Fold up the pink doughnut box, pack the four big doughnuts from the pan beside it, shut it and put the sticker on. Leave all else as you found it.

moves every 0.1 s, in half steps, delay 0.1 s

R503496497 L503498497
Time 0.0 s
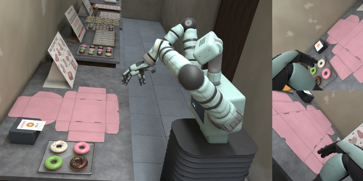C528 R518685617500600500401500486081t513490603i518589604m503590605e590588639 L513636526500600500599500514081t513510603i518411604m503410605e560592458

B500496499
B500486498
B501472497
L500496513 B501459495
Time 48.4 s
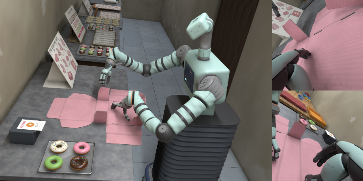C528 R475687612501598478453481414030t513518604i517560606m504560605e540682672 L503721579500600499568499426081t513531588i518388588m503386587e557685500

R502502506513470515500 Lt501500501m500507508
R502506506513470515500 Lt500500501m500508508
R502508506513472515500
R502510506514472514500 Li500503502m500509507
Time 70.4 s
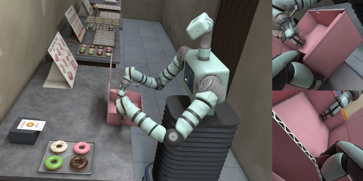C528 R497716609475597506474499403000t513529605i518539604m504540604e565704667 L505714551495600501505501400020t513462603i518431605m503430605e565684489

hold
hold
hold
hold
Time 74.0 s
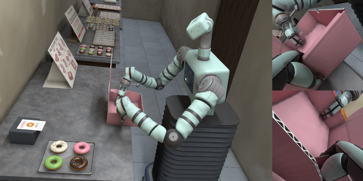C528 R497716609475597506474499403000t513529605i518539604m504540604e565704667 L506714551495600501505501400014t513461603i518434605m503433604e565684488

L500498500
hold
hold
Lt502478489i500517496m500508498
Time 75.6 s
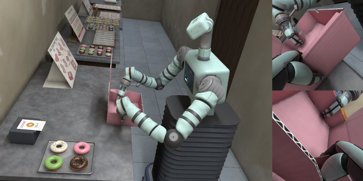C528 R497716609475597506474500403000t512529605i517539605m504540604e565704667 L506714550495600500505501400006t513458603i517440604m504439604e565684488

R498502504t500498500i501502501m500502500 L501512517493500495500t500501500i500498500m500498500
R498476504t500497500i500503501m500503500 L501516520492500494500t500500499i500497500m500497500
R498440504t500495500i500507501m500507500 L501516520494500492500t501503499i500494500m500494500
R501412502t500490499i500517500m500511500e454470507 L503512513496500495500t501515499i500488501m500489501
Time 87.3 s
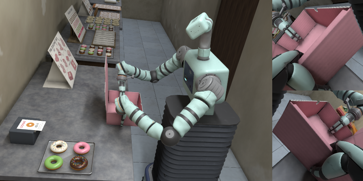C528 R501714617495600498507499400020t513537603i518569606m503569605e556695677 L506716555500600497505497400034t513484605i518440605m504436605e562684491

Li500494501m500502501
hold
Li500496501m500503501
hold
hold
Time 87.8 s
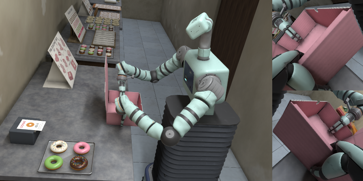C528 R501714617495600498507499400019t513537603i518569606m503569605e556695677 L506716555500600497505497400035t513484605i518436606m503436606e562684491

Rt503522487i499484497 Li500497500m500503500
hold
hold
hold
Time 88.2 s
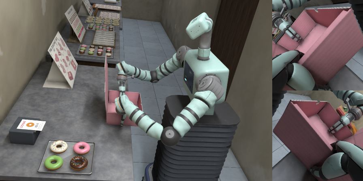C528 R501714617495600498507499400018t513537603i517568605m503568605e556695677 L506716555500600497505497400035t513484605i518437606m503437606e562684491

hold
hold
Lm500503500
R502496499
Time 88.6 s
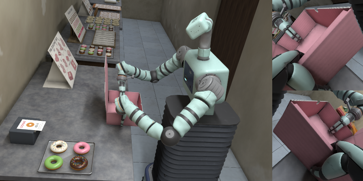C528 R501714617495600498507499400018t513537603i517567605m503568605e556695677 L506716555500600497505497400035t513484605i518437605m503437605e562684491

Rt503522489i500486498 Li499497500
Rt503523488i500484497m500493498 Li499498500
hold
hold
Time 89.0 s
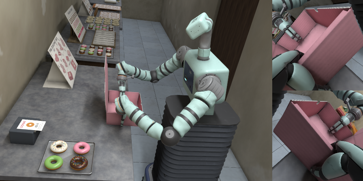C528 R501714617495600498507499400017t513538603i517567605m503568605e556695677 L506716555500600497505497400035t513484605i518436605m503437605e562684491

R500496497
hold
hold
Li500499501m500501500
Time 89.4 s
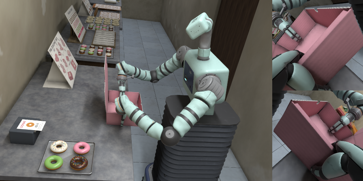C528 R501714618495600498507499400015t513539603i518566605m503567604e556695677 L506716555500600497505497400034t513484605i518437605m503438605e562684491

hold
R502496499
hold
Lm500499500
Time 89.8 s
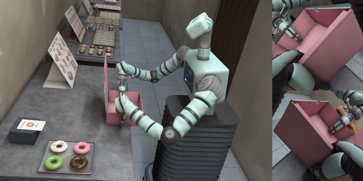C528 R501714618495600499507499400015t513539603i518566605m503567604e556695677 L506716555500600497505497400034t513484605i518437605m503439605e562684491

Lm500498500
Li500500501
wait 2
Rt503522489i500484497m500494499
hold
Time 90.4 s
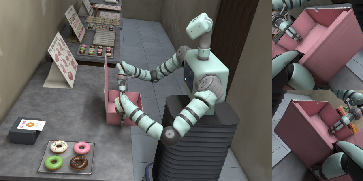C528 R501714618495600499507499400014t513539603i517566605m503566604e556695677 L506716555500600497505497400035t513484605i518437606m503437605e562684491

hold
hold
R500496497 Li499500500
hold
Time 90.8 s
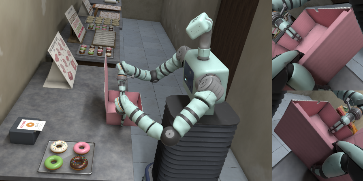C528 R501714618495600499507499400013t513540603i518564605m503565604e556695677 L506716555500600497505497400035t513484605i518437606m503437605e562684491

hold
R502496499
Li500501500
Rt502523489i500484497m500493499
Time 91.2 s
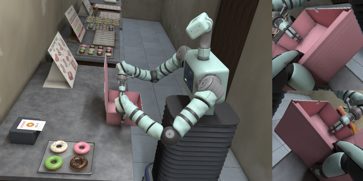C528 R501714618495600499507499400012t513540603i518564605m503565604e556695677 L506716555500600497505497400035t513484605i517437606m503437605e562684491

hold
Li500501500
Rt502524489i499484496m500493498
hold
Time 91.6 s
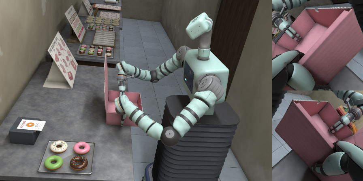C528 R501714618495600499507499400006t513543603i518561605m503562604e556695677 L506716555500600497505497400034t513484605i518438605m503437605e562684491

hold
Rt504523487i500485495m500494498
hold
Rt503519491i500487497m500495499 L502508496i500501501m500501501
R503496487t501508497i499495499m500498500 L501496492501498507500t500495499i500502500m500501500
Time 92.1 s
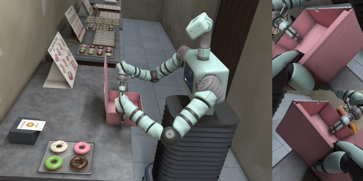C528 R501714618495600499507499400004t513544603i519560605m503560604e556695677 L506716555500600497505497400034t513484605i518438605m503438605e562684491

R504496476501500502500t499500500i499501500m500501500 L499484486506496513500t501487497i500507499m500504499
R501494479500500513500t499499500i499502500m500502500 L496480488504498520500t502479495i500512497m500506498
R498492491497500525500t500499500i500502500m500503500e522522482 L495484497499500527500t501484496i500509498
R494492499497500531500t500499499i500503500m500503500e527526483 L495488504498500530500t499503501i500496501m500499501
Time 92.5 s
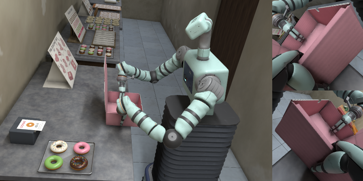C528 R501713615491600499507500400009t512539605i518560605m503561604e556696676 L505714552491600500507500400023t513478604i518445604m503441604e566685489

R494492499497500531500t500500498i500505500m500505500e527524486 L494490505498500530500t499507502i500492502
R493492498498500530500t501490497i500507500m500507500e529522484 L491492502497500531500t499508502
R492494499500500531500t502485497m501505501 L492492499498500533500t499504501
R493494501498500533500t501482499i500502501m501502501 L494494499498500533500t500501500
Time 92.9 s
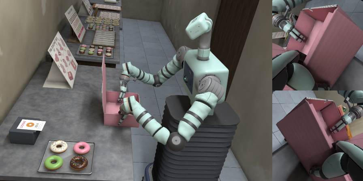C528 R498712614469595497507499400019t512534604i518566605m503567604e563701673 L502712553469595498507500400028t513482605i518441605m503440605e571689489

R493494501498500530500t500489501i500498501m501499501 L494494499498500530500t500499499e529528513
R496496501500500518500t499495501i500496500m500497500 L497496500500500518500t500498499
Rt500500501i500495500m500496500
Rt500501501i500496500m500495500 L500498500498500501500
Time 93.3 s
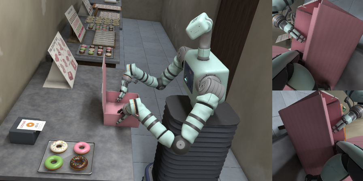C528 R496711614451587496507500400036t513518604i518566606m504568605e569705670 L500711552451587498506501400029t513482604i518441605m503440605e577694490

Ri500496500m500495500
Ri500496500m500495500
Rm500496500
R503502500499500508500 L504502502499500508500
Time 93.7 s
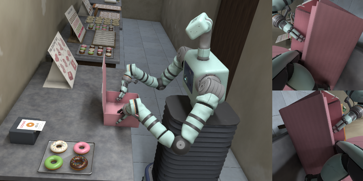C528 R496711614450587496507500400030t513519605i518561605m504562605e569705670 L500711552450587497506500400028t513481604i518441605m503440605e577694490

R504510502498500520500 L507510502498500520500
R507514502500502518500 L506512501498500520500
R505516503502502512500 L504512502
R501522504501500507500 L500514500
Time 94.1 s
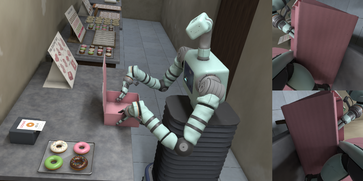C528 R496712614443582496506499400028t513519605i518560605m504560605e574707669 L500713552441581497506500400028t513481604i518441605m503440605e581697491

R498526504499498506500 L499518498500500503500
L499518498
R496522508
R495516507501498504500 L497510497501502502500
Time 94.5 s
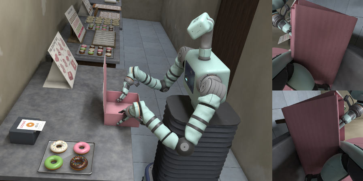C528 R497713614443582497505500400028t513519605i518560605m504560605e575707668 L501713553442581496507500400028t513481604i518441605m503440605e581697492

R494504508500498497500 L495500497502502496500
R492494506499496496500 L493488498502502493500
R494484505499496493500e481490502 L494480499502502490500
R500482503498498494500 L500480500502500493500
